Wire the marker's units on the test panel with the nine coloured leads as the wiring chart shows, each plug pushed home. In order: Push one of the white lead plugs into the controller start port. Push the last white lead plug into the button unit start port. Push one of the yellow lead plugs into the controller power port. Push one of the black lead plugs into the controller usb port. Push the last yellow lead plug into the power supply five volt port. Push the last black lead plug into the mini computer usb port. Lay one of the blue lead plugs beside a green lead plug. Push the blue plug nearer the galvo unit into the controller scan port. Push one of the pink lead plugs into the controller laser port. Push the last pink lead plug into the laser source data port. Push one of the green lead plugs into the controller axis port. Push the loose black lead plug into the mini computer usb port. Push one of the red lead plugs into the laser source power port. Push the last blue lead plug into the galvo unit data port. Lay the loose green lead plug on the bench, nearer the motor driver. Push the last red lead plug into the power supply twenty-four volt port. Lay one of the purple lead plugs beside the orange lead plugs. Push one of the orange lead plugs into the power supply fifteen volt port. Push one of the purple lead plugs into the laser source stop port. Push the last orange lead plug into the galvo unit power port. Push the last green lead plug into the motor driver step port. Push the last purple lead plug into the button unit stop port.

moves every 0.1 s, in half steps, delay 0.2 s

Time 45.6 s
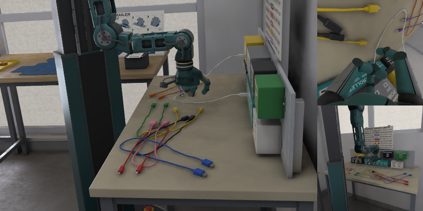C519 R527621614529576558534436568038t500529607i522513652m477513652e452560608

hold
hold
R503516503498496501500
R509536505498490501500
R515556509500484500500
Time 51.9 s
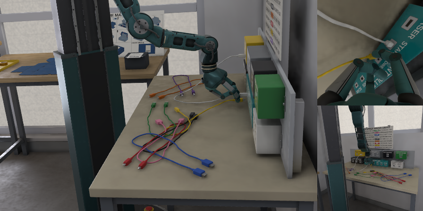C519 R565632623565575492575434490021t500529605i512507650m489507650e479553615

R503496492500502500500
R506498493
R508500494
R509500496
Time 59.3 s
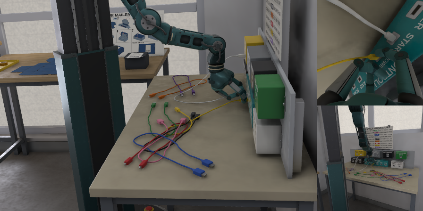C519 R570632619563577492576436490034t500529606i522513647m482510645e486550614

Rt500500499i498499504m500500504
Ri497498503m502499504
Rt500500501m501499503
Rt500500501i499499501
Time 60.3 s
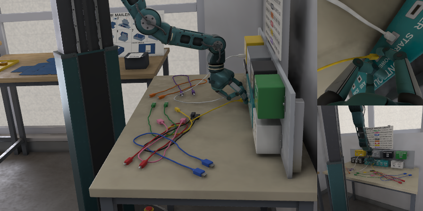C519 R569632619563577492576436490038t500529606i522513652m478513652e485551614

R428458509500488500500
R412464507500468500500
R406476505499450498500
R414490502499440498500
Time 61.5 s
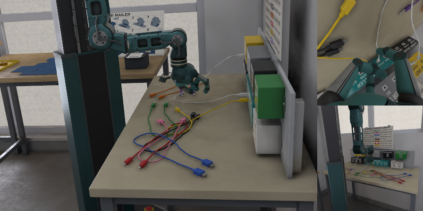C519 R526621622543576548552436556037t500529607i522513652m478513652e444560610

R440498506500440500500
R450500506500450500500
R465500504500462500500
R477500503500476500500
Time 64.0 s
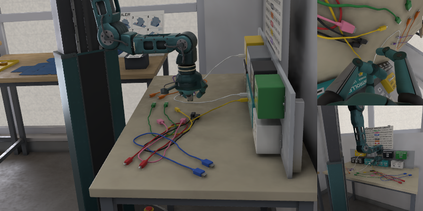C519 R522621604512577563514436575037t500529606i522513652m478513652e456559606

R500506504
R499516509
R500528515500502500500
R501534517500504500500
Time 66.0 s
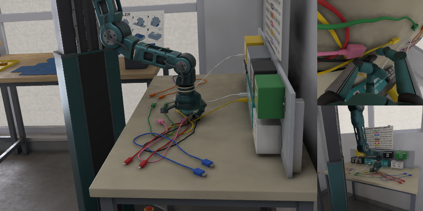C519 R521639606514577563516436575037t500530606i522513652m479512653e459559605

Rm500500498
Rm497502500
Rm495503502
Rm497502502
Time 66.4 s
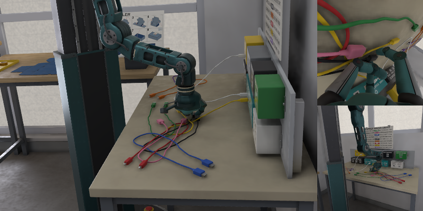C519 R521640606514577563517436575035t500529606i522513652m480511650e459559605

Rm500500501
hold
hold
hold
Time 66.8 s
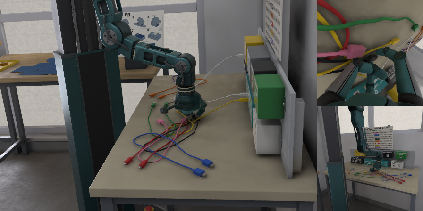C519 R521640606514577563517436575038t500530606i522513652m477513652e459559605

R500498496500498500500
R501498491500496500500
R502498490m501500501
R502498495500498500500
Rm502499501
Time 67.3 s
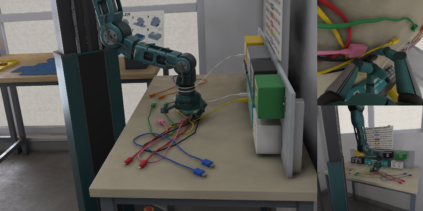C519 R521639605513577563515436575038t500530606i522513652m477513652e459559604

hold
Rm502499499
hold
Rm500500498
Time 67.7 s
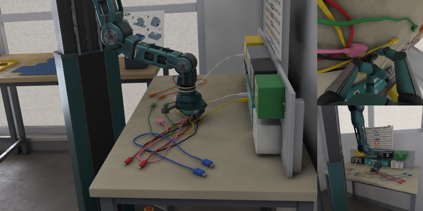C519 R521639605512577563515436575037t500529606i522513652m478512653e460559604

Rm499501498
Rm498501499
Rm499501501
hold
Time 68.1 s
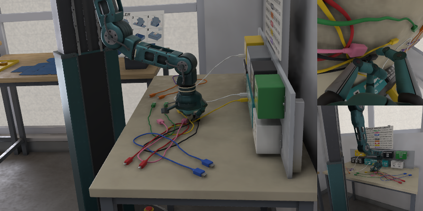C519 R521639605512577563515436575037t500530606i522513652m479512651e460559604

hold
Ri492495500m509495500
Ri484491494m516491494
Ri483490493m518490492
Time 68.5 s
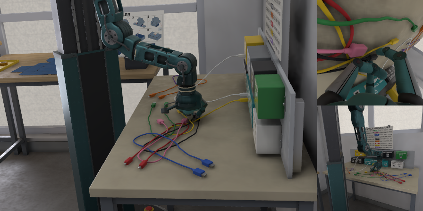C519 R521639605512577563515436575035t500529607i521512652m479512653e460559604

Ri483490491m518489489
Ri482490488m518490488
hold
hold
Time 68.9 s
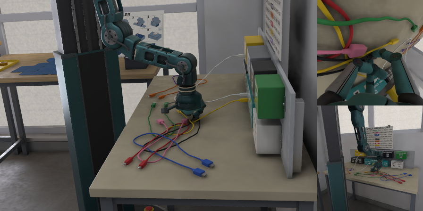C519 R521639605512577563515436575024t500529606i513508650m487508650e460559604

hold
hold
R516490517
R532476534500502500500
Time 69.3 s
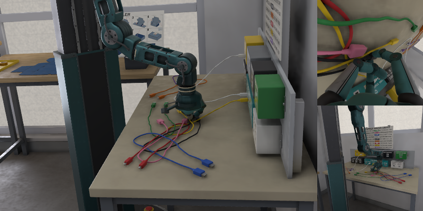C519 R521639605512577563515436575024t500529606i513508650m487508650e460559604

R547460543500518500500
R553450543500536500500
R545454529502552499500
R533466510502560499500
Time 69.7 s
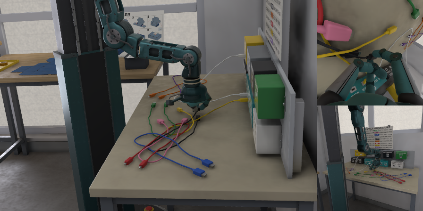C519 R530632613520577560524436573023t500529607i513508650m487508650e461559606

R526478500502564499500
R525486498502564499500
R525492498502564499500
R527494497501564502500
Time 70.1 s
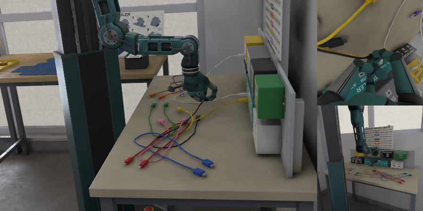C519 R536626614542577548550436558024t500529606i513508650m487508650e457559608

R528496499501564502500
R530496500502562499500
R532498499502562499500
R538500497500562500500
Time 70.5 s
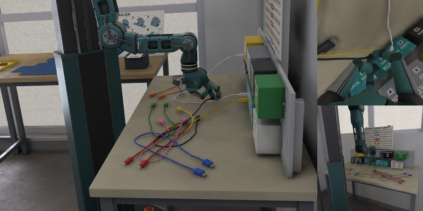C519 R543625613561577521573436525023t500529606i513508650m487508650e456559609

R552514495500560500500
R565528494500552500500
R562532493500532500500
R549526492
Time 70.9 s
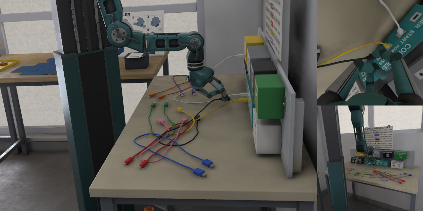C519 R552627611564577497577436496023t500529606i513508650m487508650e462558610

R530516494
R516508496
hold
hold
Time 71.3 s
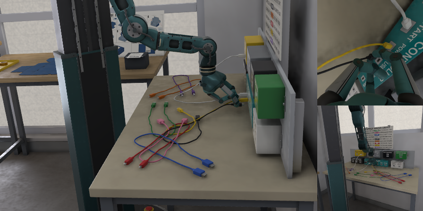C519 R561632610564577491576436489024t500529606i513508650m487508650e476555611

R500500500
hold
hold
hold
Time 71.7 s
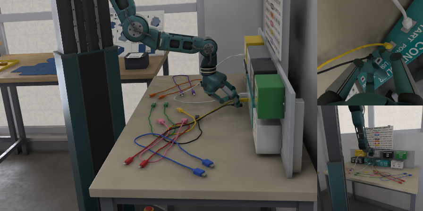C519 R562632610564577491576436489023t500529607i513508650m487508650e476555611

hold
hold
hold
hold
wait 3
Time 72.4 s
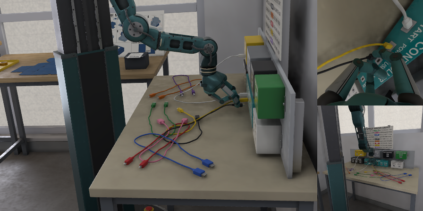C519 R562632610564577491576436489024t500529606i513508650m487508650e476555611

hold
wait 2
R500500500500502500500
R501498497
R502498495499502498500
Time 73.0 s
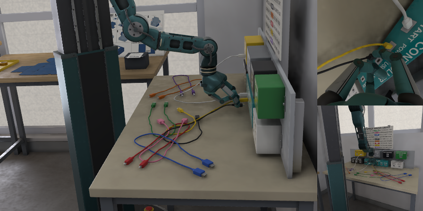C519 R561632610563577491576436489024t500529606i513508650m487508650e476555611

R503496492498502496500
R502496490498504496500
R504496490
R503496492499502498500
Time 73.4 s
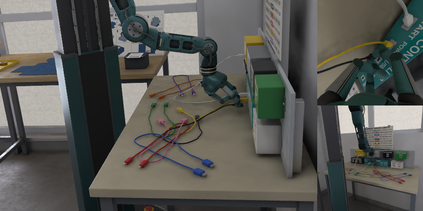C519 R562632608565575489574434488024t500529606i513508650m487508650e476555611

R503496492498502496500
R503498492498504496500
R506498493
R508498494
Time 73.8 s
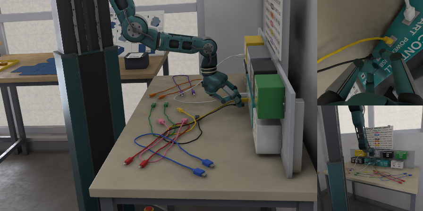C519 R563631607566574487573433487023t500529606i513508650m487508650e475555610

R511500495
R509500496
R509500496
R510500498
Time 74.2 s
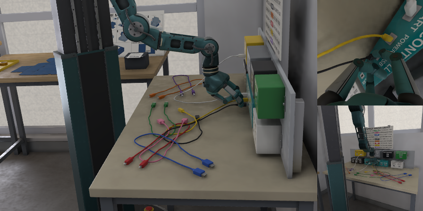C519 R565631606566574487573433487023t500529606i513508650m487508650e477554610

R513500499
R516498497
R518498497
R520498496
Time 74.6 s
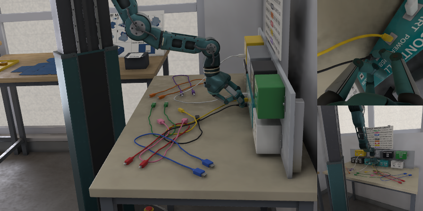C519 R565631605566574487573433487023t500529607i513507649m487508649e479553610

R523498497
R524498496
R528498495
R530498494
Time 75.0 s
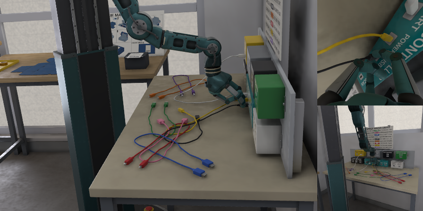C519 R566631605565575487573433487023t500529606i513507649m487508649e481553610

R528498495
R504504500500500500500
hold
R506504499
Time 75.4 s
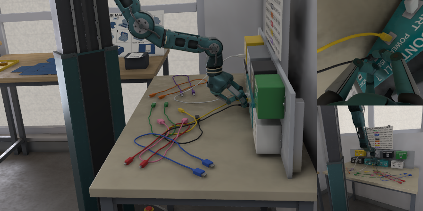C519 R567631605566574487573433487023t500529606i513507649m487508649e482552610

Rt500500499
Rt500500498
hold
Ri487492492m514492492
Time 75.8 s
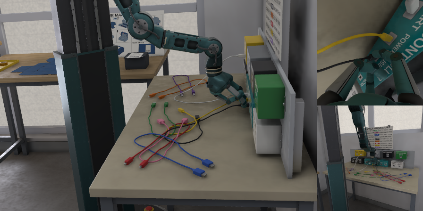C519 R567632605565574487573433487023t500529605i513507649m487508649e481553610

Rt500500501i509505498m491505498
hold
Rt500500502i509505498m491505498
Ri510506501m491505501
Ri504502504m497502504
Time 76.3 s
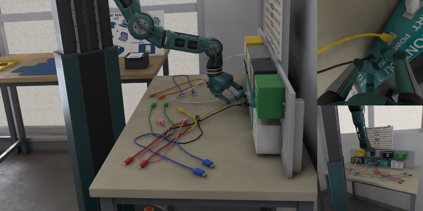C519 R568632605566574487573433487033t500529606i519511647m480511647e482552610

Ri499500504m501499504
Ri497498504m503498504
hold
hold
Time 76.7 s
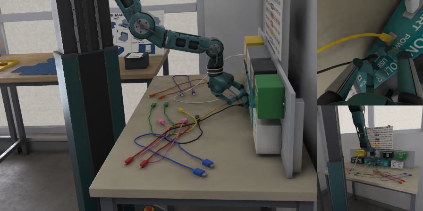C519 R568632605565574487573433487040t500530607i524514650m476514651e482552610

hold
hold
hold
R497498499
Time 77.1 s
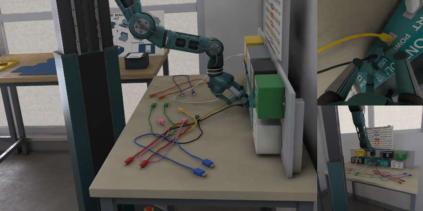C519 R568632605565575487573433487037t500529607i522513652m478513652e482552610

R489486500
R476472504
R446460506501492502500
R422456505501482502500
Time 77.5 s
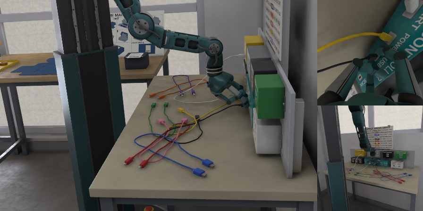C519 R566630605565575487573433487037t500530607i522513652m478513652e478554610

R418468496502466504500
R432482488502452504500
R445494484502444504500
R456498484501444502500
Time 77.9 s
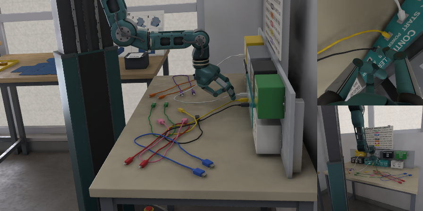C519 R552622605565576499576435499037t500529607i522513652m478513652e461559609

R461498484500444500500
R460498482498444501500
R460498482498442501500
R462498483500442500500
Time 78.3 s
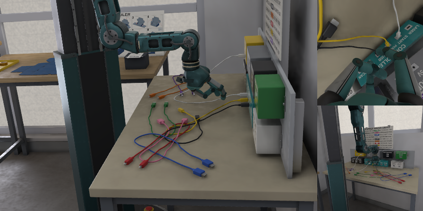C519 R543622603560577522572436526037t500530607i522513652m478513652e457559608

R462498483500440500500
R462500483500438500500
R463500485500438500500
R464498487500440500500
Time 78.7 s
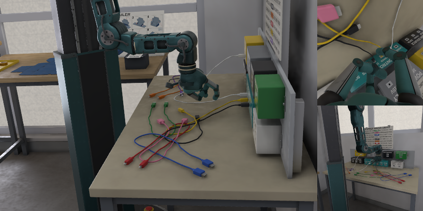C519 R533621599543577548552436556037t500530607i522513652m478513652e457559605

R469498489498450501500
R477498492498462501500
R487500495500476500500
R492500497500486500500
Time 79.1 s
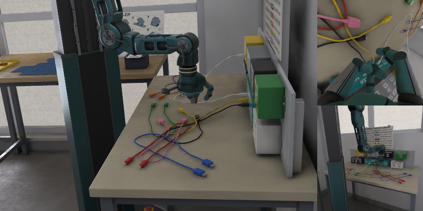C519 R526621597521577561526436572037t500529607i522513652m478513652e459559603

hold
hold
hold
hold
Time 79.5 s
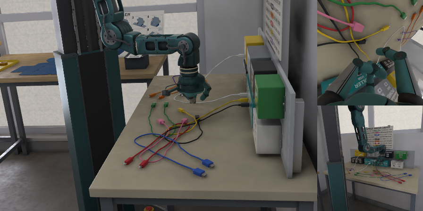C519 R524621596516577562519436574037t500530607i522513652m478513652e460558603

hold
R495500513500488500500
R491500530500472500500
R484500548500456500500
R480500561499444498500
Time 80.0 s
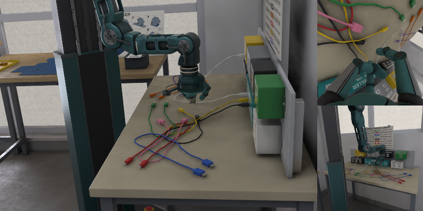C519 R523621599510577563512436576037t500529607i522513652m478513652e460559604

R477502568500436500500
R477502568500438500500
R481500558502450499500
R486500543502462499500
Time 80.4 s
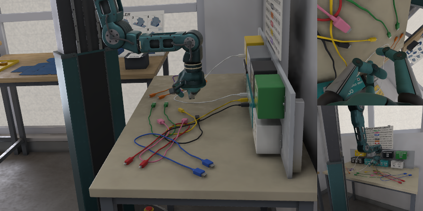C519 R518621613482577561479436574037t500529607i522513652m478513652e460559606

R493500525500478500500
R497500512500488500500
R498498505
hold
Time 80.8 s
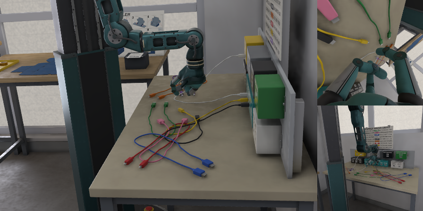C519 R515621619471577557465436569037t500530607i522513652m478513652e461559608

hold
hold
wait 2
R499518503
R495536504
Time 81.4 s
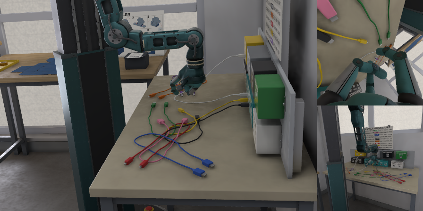C519 R515621619471577557465436568037t500529607i522513652m478513652e461559608

R494556507
R495568509500502500500
R496562506
R499546503
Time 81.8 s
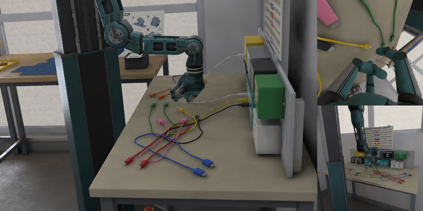C519 R514632620470576557465436568037t500529607i522513652m478513652e462558608

R500528500
R500516500
hold
R500502500
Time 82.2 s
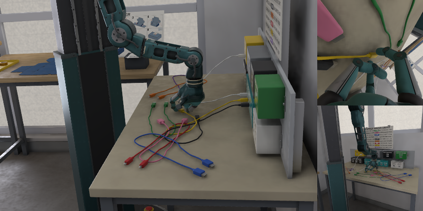C519 R514639621471577557466436568037t500530607i522513652m478513652e464558607

hold
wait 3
Ri492495500m508495500
Ri484491494m516491494
Ri483490493m517490493
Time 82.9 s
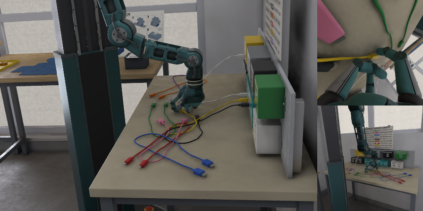C519 R514639621471577557465436569037t500529607i522513652m478513652e464558607

Ri483490490m518490489
Ri483490489m518490488
Ri482490488
hold
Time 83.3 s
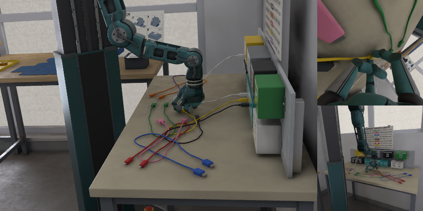C519 R514639621471577557465436569022t500529607i512507650m488507650e464558607

hold
hold
hold
R502476499500506500500
R506450499500516500500
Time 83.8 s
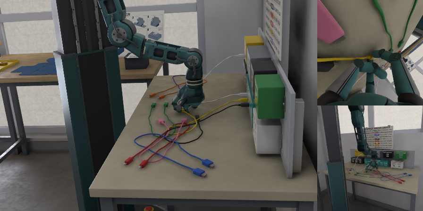C519 R514639621471577557465436569021t500529607i512507649m488507649e464558607

R517438499502536499500
R526438500502554499500
R530446500501564502500
R533456501501564502500
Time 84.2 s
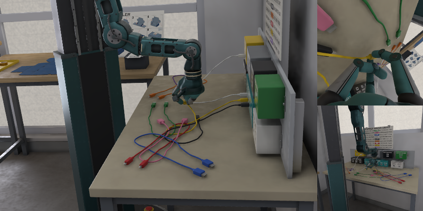C519 R517628621486577563482436575021t500530607i512507649m488507649e458559608

R534464503503564501500
R533468506503564501500
R534468507502564499500
R534468507500564500500
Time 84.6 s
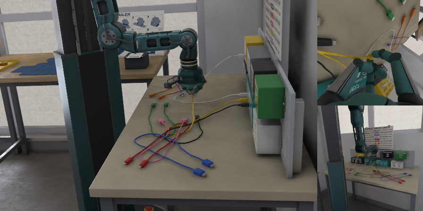C519 R525619622516576563519435574021t500529607i512507649m488507649e454559608

R534470507502566499500
R534470507502564499500
R534470509503562501500
R537472510503562501500
